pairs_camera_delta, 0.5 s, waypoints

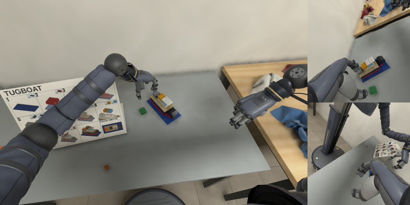R 343 78 561, 0 60 80, -95 26 -20, 43, tips 15 18 125, 24 75 125, 6 76 126, -10 40 66, -21 39 59. L -32 -43 652, -1 62 79, -77 50 -40, 63, tips 15 -9 124, 23 -87 126, 6 -86 126, -10 -40 66, -22 -39 60. Base. Camera 666, 0 -61 -79

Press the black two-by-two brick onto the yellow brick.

R: position x=+0 y=+0 z=+0 grip=+1 index index_x=+0 index_y=+0 index_z=+0 middle middle_x=+0 middle_y=+0 middle_z=+0 ring ring_x=+0 ring_y=-1 ring_z=+0 little little_x=+0 little_y=+0 little_z=+0 | L: position x=-102 y=-15 z=-66 rotation rx=+0.0 ry=-2.7 rz=-3.9 grip=-13 thumb thumb_x=+0 thumb_y=-5 thumb_z=+0 index index_x=+0 index_y=+8 index_z=+0 middle middle_x=+0 middle_y=+9 middle_z=+0 ring ring_x=+0 ring_y=+0 ring_z=+0 little little_x=+0 little_y=+0 little_z=+0 | base forward=+0 left=+0 turn_left=+0.0
